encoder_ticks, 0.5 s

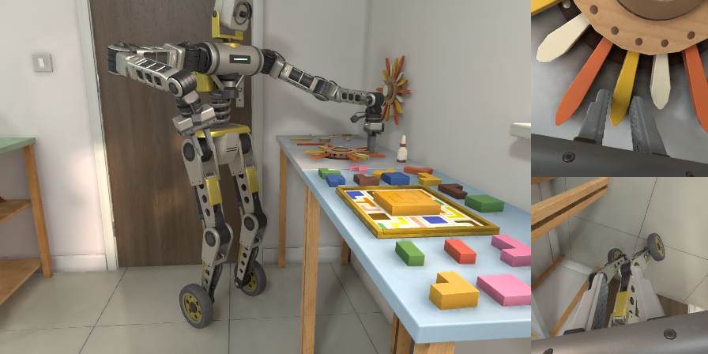R joints 70 80 -83 88 -69 79 20, 382 -411 941, -8 39 -92, -30 -89 -35, 28. L joints 55 39 -55 60 -119 86 55, 539 347 854, 0 0 -100, -66 75 0, 24. Torso joints 467. Base. Camera 1255 -1100 1145, -65 71 -26, 74 67 0
2846,2958,1099,3048,1262,2951,2271,28,2677,2489,1423,2726,698,3027,2672,24,467,0,0,2048

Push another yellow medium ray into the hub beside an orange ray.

2846,2958,1099,3049,1262,2950,2272,28,2632,2599,1447,2918,733,3071,2743,32,467,0,0,2048
